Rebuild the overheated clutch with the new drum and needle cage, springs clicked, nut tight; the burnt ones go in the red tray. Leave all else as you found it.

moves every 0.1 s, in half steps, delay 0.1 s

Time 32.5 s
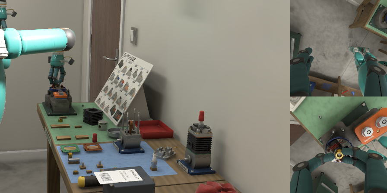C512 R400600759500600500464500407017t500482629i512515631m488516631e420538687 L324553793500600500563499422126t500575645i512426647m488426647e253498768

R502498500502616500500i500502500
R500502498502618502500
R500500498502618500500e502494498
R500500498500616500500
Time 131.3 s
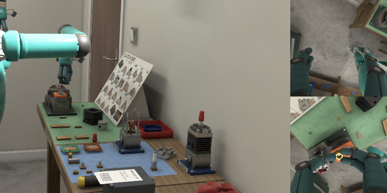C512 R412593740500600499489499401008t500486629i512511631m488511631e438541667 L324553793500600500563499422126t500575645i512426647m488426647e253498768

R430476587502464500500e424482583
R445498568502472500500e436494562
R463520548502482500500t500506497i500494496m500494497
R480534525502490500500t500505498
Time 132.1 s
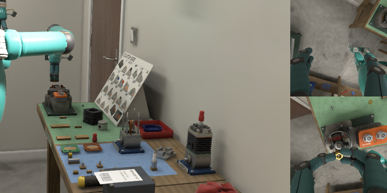C512 R396596759500600500516500401008t500486629i512511630m488511631e419541687 L324553793500600500563499422126t500575645i512426647m488426647e253498768

hold
hold
R512506499
R522510499
R520512501
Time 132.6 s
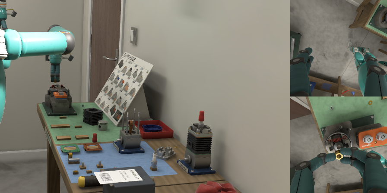C512 R398597758500600500515500401008t500486629i512511630m488511631e420541687 L324553793500600500563499422126t500575645i512426647m488426647e253498768

R510512501
R502510500500500498500
R500508500
R500508500
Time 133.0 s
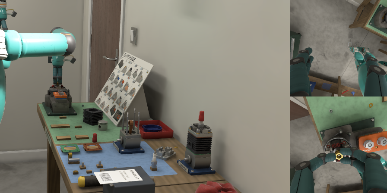C512 R400599758500600500515500401008t500486629i512511630m488511631e420543686 L324553793500600500563499422126t500575645i512426647m488426647e253498768

R500510500
Rt500506498
R500508500498504500500t500507498i500493496
R502504500498528500500t500509495m500493496
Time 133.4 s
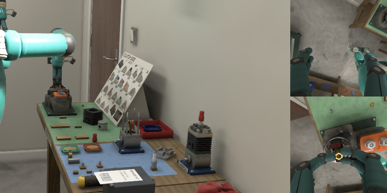C512 R400600759500600500515500401008t500485629i512511630m488510630e420543687 L324553793500600499563499422126t500575645i512426647m488426647e253498768

R500500500500556500500
R500502500502582500500m500492496
R500502498502600500500t500508496i500494497m500493497e504498498
R500500498502608500500t500507496i500495497m500494497
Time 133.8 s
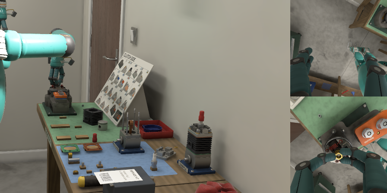C512 R400601759500600500469500405008t500485629i512511630m488511630e420544687 L324553793500600500563499422126t500575645i512426647m488426647e253498768

R500500498502610500500t500508495
R500500498502610500500t500509495i500494497m500493497
R500500496502610500500m500492496
R498500496502610500500t500509494e502502498
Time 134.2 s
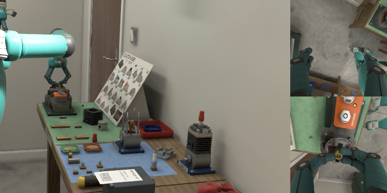C512 R400600759500600500410500457008t500485629i512511630m488511631e420545687 L324553793500600499563499422126t500575645i512426647m488426647e253499768

R498502496502610500500
R498500496502610500500
R498500496500612500500
R496500496500610500500e498500502
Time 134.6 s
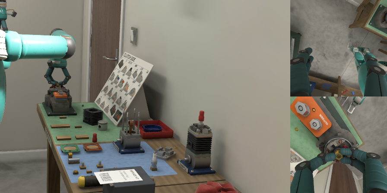C512 R400601759500600501407500536008t500486629i512511630m488511631e420546686 L324553793500600499563499422126t500575645i512426647m488426647e253498768

R496500498500610500500
R496500498502610500500
R494500498502610500500
R494500498500610500500
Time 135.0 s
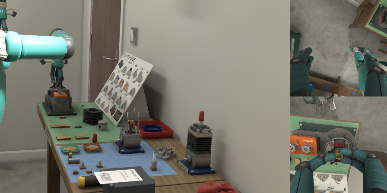C512 R400601759500600501462499593008t500486629i512511630m488511631e420546687 L324553793500600499563499422126t500575645i512426647m488426647e253498768

R494500500500610500500e496502504
R494500500500608500500
R494500500502610500500
R496500500502612500500
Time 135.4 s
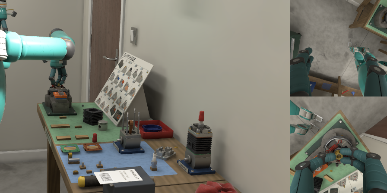C512 R400601759501600500542500591008t500486629i512511630m488511631e420548687 L324553793500600500563499422126t500575645i512426647m488426647e253498768

R496500502502610502500e496504502
R496500502500608502500
R496500502500608502500
R496500502502610500500
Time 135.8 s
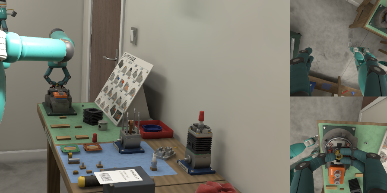C512 R400601759500600500595500533008t500486629i512511630m488511631e419549687 L324553793500600500563499422126t500575645i512426647m488426647e253498768

R498500502502610500500e498506502
R498500502502610502500
R498500502502608502500
R498500502502592500500t500508496m500492496
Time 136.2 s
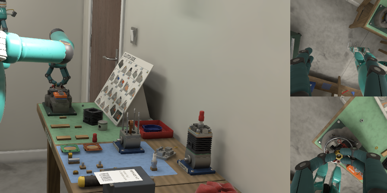C512 R400601759500600500588500453008t500486629i512511630m488511631e418551687 L324553793500600500563499422126t500575645i512426647m488426647e253498768

R498500500502570500500t500509495i500493496m500492495
R498500500500540500500
R498500500500514502500
hold
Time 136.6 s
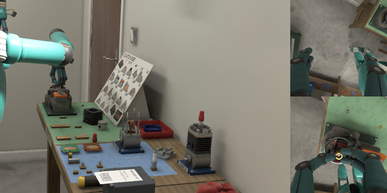C512 R400601759501600500561499421008t500486629i512511630m488511631e418553687 L324553793500600500563499422126t500575645i512426647m488426647e253498768

hold
R498498500500498500500t500505498i500496498m500496498
Rt500501500i500499500m500499500
R498496500500494500500t500498500i500501500m500502500
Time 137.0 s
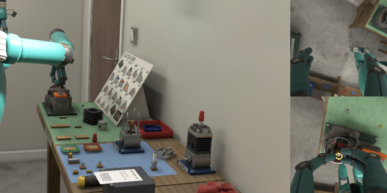C512 R400601759500600500561500421009t500486629i512511630m488511631e418553687 L324553793500600499563499422126t500575645i512426647m488426647e253498768

R498496500500482500500t500497500i500503500m500503500
R498496500500444500500t500496499i500504499m500504499e504488498
R498498500500406500500i500504499m500504499
R498500500498386500500m500503500
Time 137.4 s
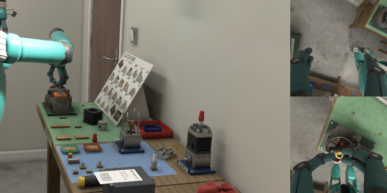C512 R399600759500600500581500441015t500482629i512515630m488514630e418552687 L324553793500600500563499422126t500575645i512426647m488426647e253498768

R500502498498384500500i500502500m500503500
R500500498498384500500
R500498498500384500500e506486498
R500500500500382500500
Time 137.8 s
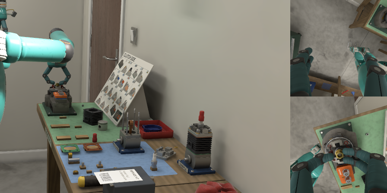C512 R399600758500600500597500523019t500481629i512517630m488517630e419550687 L324553793500600500563499422126t500575645i512426647m488426647e253498768

R500500500498384500500
R502502498498384500500
R502500498498382500500t500500501
R502500498498384500500e504488498
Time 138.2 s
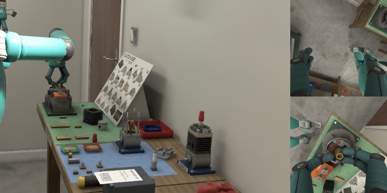C512 R399600758500600500546500589019t500481629i512517630m488518630e419548687 L324553793500600500563499422126t500575645i512426647m488426647e253498768

R500498500498382500500
R502498500498382500500
R502500500498382500500
R502500500500384500500
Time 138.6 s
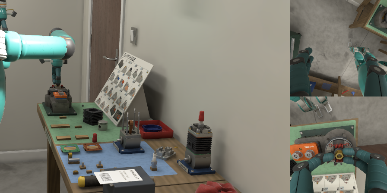C512 R400600758500600500462500593020t500481630i512517630m488518630e420546687 L324553793500600500563499422126t500575645i512426647m488426647e253498768

R500500500500382500500
R500502500498384500500e500490502
R502500502498382498500
R502500502498382498500
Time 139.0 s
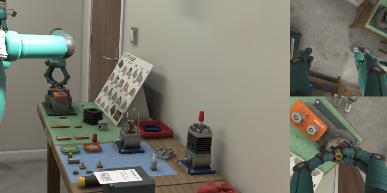C512 R400600758500600500405500532020t500481630i512517630m488518630e420545686 L324553793500600500563499422126t500575645i512426647m488426647e253498768

R500500502498384500500
R500500502498384500500
R500500502498382500500t500505500i500496500m500496500
R498500502498382500500m500495500e500492502
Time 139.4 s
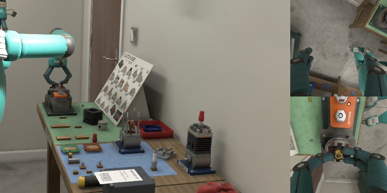C512 R400600759500600500414500448019t500481630i512517630m488518630e420545687 L324553793500600500563499422126t500575645i512426647m488426647e253498768

R498502502498392500500t500505500i500495500
R500502500500430500500t500499499i500495500m500495500
Ri500501500m500495500
Ri500501500m500495500
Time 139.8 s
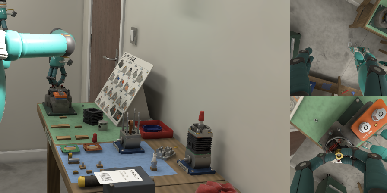C512 R400600759500600500461500408011t500484630i512512631m488512630e420544687 L324553793500600500563499422126t500575645i512426647m488426647e253499768

Rt500502499i500498499m500499499
Rt500506498i500494498m500497498
R500500500500504500500
R500500500500528500500t500506498m500497498
R500500500500558500500t500506497i500493497m500496497
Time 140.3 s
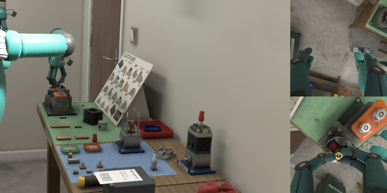C512 R400600759500600500461500408009t500485629i512512631m488510630e420544687 L324553793500600500563499422126t500575645i512426647m488426647e253499768

R500500500502588500500t500507496i500493496m500494496
R500500500502608500500i500492496e500498498
R500500498502616500500t500509495i500490495m500493496
R500500498502618500500t500510495m500492496
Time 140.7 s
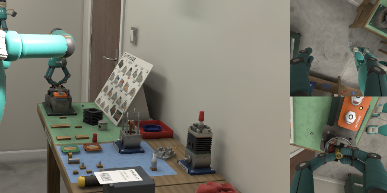C512 R400600759500600500416500445008t500486629i512512631m488510630e420544687 L324553793500600500563499422126t500575645i512426647m488426647e253498768

R500500498502616502500t500511494i500489494m500491495
R500500498500618502500t500512493i500488493m500490494
R500500498500618500500e500500500
R498502496502618500500
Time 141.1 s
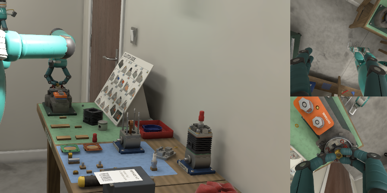C512 R400600759500600500404500529008t500486629i512512631m488510630e420546687 L324553793500600499563499422126t500575645i512426647m488426647e253498768

R498502496502618500500
R498502496502618500500
R496502498500618500500e498504500
R496502498500618500500
